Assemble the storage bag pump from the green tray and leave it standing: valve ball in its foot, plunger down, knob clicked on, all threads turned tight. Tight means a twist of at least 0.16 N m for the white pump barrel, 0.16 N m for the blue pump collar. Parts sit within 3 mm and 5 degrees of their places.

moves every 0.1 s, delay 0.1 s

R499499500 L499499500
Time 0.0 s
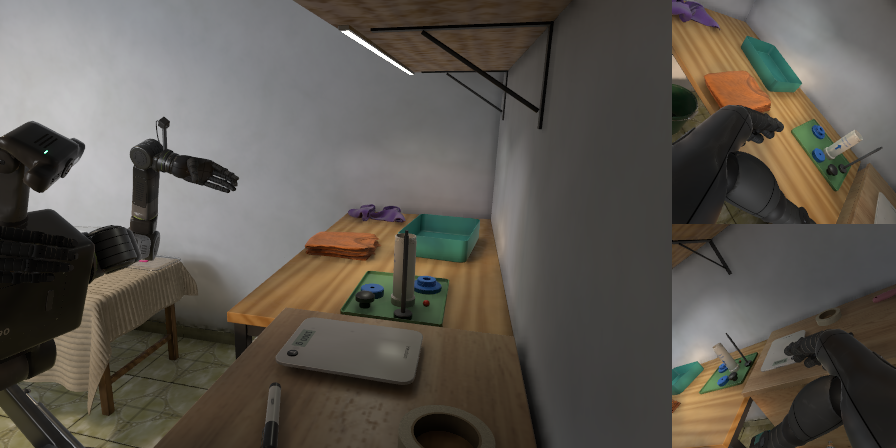C513 R393548409550537579587484453096t515488623i521606624m504606625r487607622l472604602e328596337 L418544555564532430429489431096t515512623i521394624m504394625r487393622l472396602e349599592

R498497500 L498497500e496497500
R497491501500500499500e495491501 L497492501e487491500
R496483501e489484502 L496485501500500499500e480483501
R496477501e485477505 L495479502e477476502
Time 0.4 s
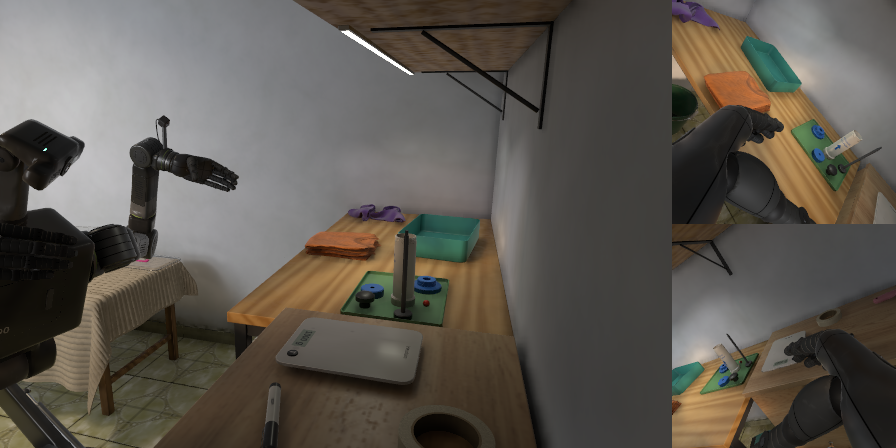C513 R393546410550537579587484453096t515488623i521606624m504606625r487607622l472604602e327595337 L418542556564532430429489431096t515512623i521394624m504394625r487393622l472396602e347598592

R496472501499500499500e484473506 L496474501499500499500e477470504
R498470501e486470507 L498470501e479463506
R499469500e487469507 L499468500e481461506
R499472500e486472507 L499471500e484464506
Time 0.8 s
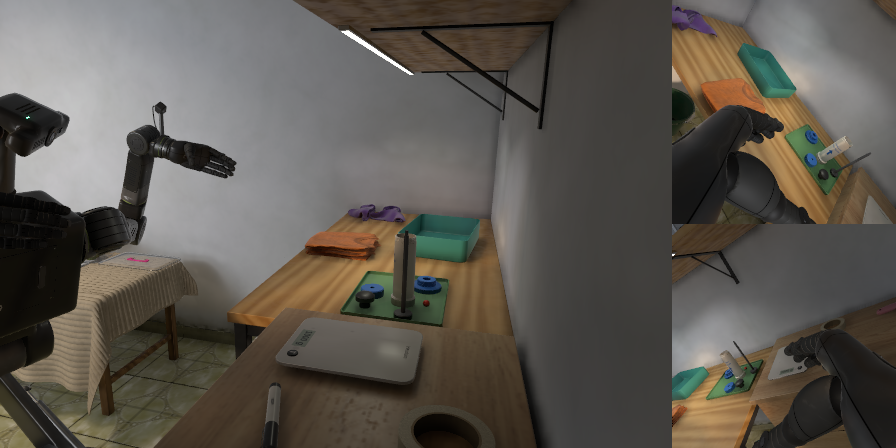C513 R392537410550537578587482453096t515488623i521606624m504606625r487607622l472604602e322585339 L417534556564530429429489431096t515512623i521394624m504394625r487393622l472396602e339587593

R499475499e485474507 L499475500e485468506
R500477499e486475507 L500476500e486470505
R500476499e488475506 L500475499e487468506
R500478499e489476506 L500477499e488469506
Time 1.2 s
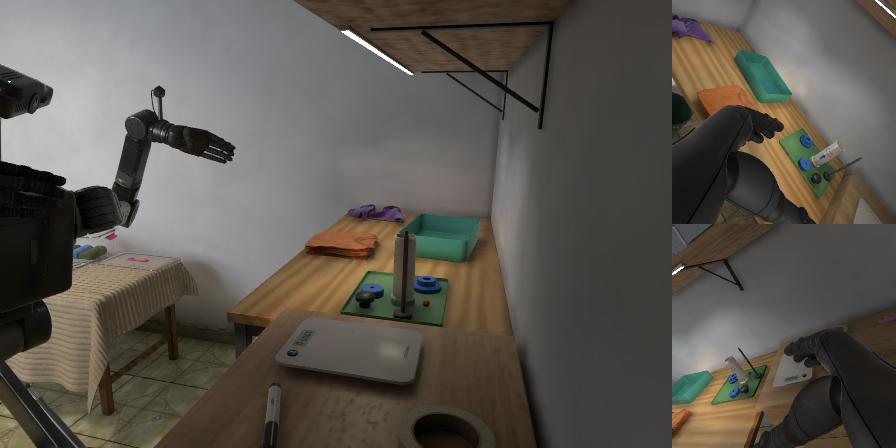C513 R392525410550537578587482453096t515488623i521606624m504606625r487607622l472604602e317574342 L417522557564530429429489431096t515512623i521394624m504394625r487393622l472396602e333573596

R500477499e490476506 L500477499e489469506
R501476499e490475506 L501476499e489468506
R501476499e490474506 L501475499e489467506
R501478499e490475505 L501476499e489467506
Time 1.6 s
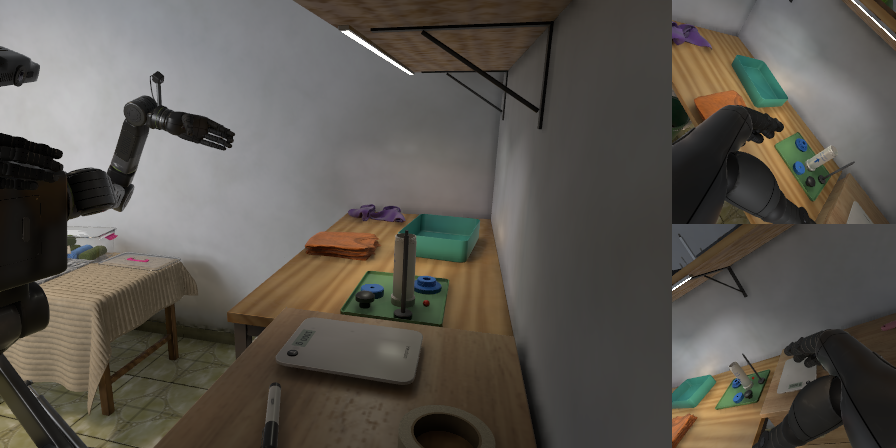C513 R392516410550537578587482453096t515488623i521606624m504606625r487607622l472604602e313565344 L417513556564530429429489431096t515512623i521394624m504394625r487393622l472396602e329561598

R501479498e490476505 L501478499e489469505
R501479498e492477505 L501478498e490469505
R502480498e492477505 L501479498e491469505
R502479499501500501500e493476505 L502477498501500500500e490466505
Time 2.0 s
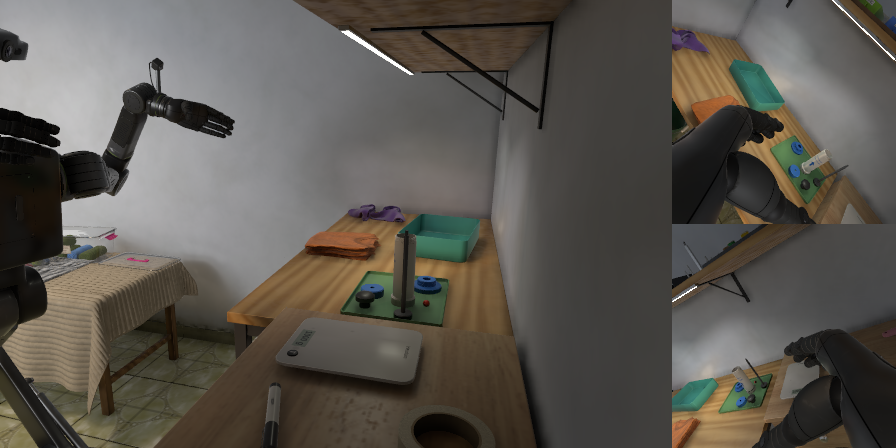C513 R392508410550537578587482453096t515488623i521606624m504606625r487607622l472604602e309556346 L417505556564530429429489431096t515512623i521394624m504394625r487393622l472396602e325549600

R502479498e493475505 L502477498e489465505
R502479498e493476504 L502478498e488464504
R502483498e491478504 L502482498e487467503
R502488498e491483503 L502488498500500501500e487472501
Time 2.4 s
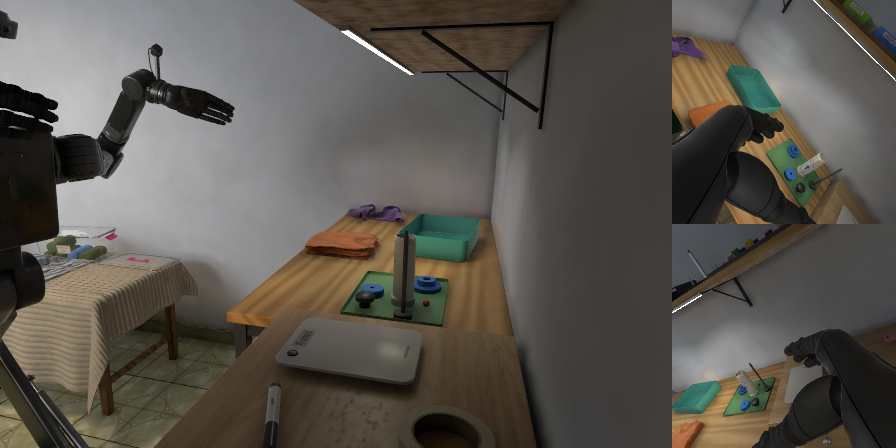C513 R392501410550537579587483453096t515488623i521606624m504606625r487607622l472604602e307546348 L417497556564531430429489431096t515512623i521394624m504394625r487393622l472396602e321536602

R502495497e494491502 L502494498e489480500
R502500498 Le493490499
hold
hold
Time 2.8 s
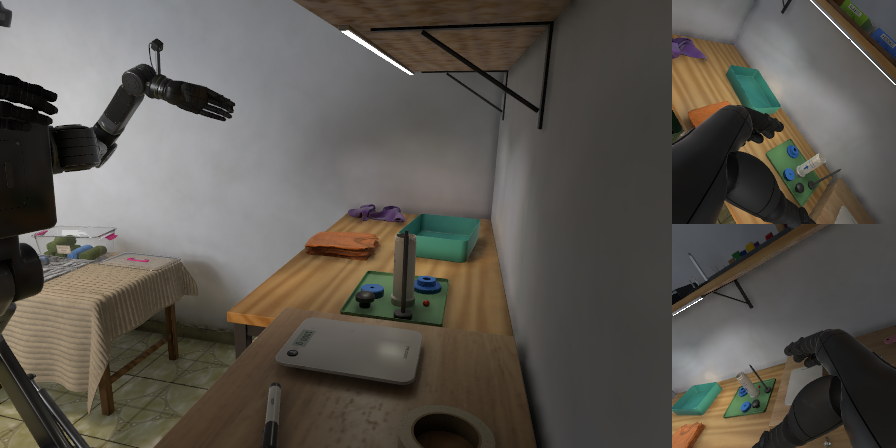C513 R393499409550537579587483453096t515488623i521606624m504606625r487607622l472604602e304542349 L418495556564532430429489431096t515512623i521394624m504394625r487393622l472396602e317527602

hold
hold
hold
Li499500500m500513500r500505501
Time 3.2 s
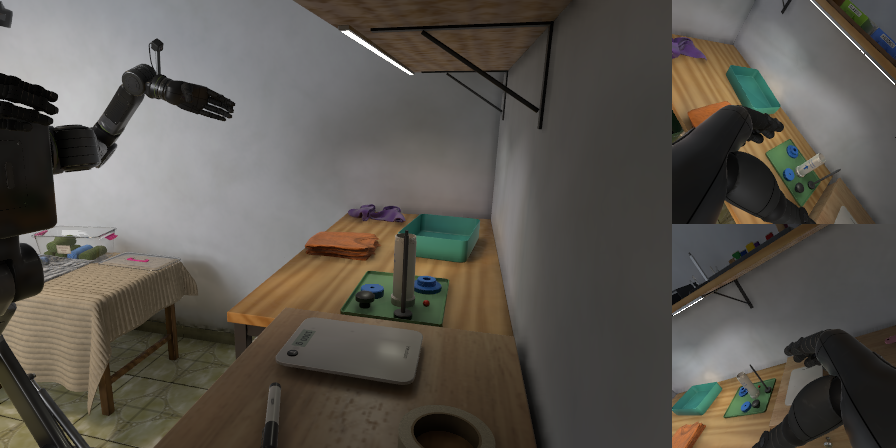C513 R393499410550537579587483453096t515488623i521606624m504606625r487607622l472604602e304542349 L418495556564532430429489431096t515512623i521394624m504394625r487393622l472396602e316527602

Li496500500m500539491r500528499l501515506
Li495500500m501557468r501560478l505546502
R501499499 Li495500500m502547453r502559452l507563478
L501499499m502524459r504535447l506548454
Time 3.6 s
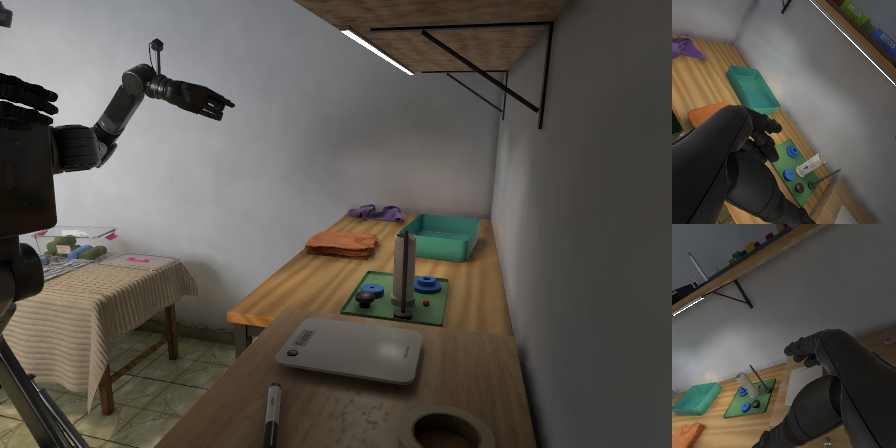C513 R393499410550537578587483453096t515488623i521606624m504606625r487607622l472604602e304542349 L418495556564531430429489431078t515512623i517395624m505444606r486440612l474427609e317527602

Ll503520458
Ll501502479
Lr500500498l500499493
Lr500500499l500499497
